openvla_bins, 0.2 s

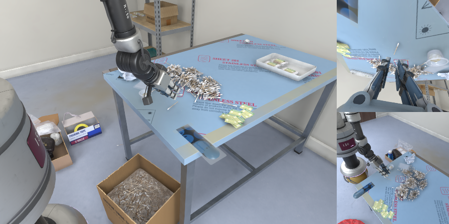R 9 -78 821, 41 25 88, -81 -34 47, 22. Camera 1157, -2 -80 -60

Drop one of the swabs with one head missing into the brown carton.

128 131 131 128 129 129 47
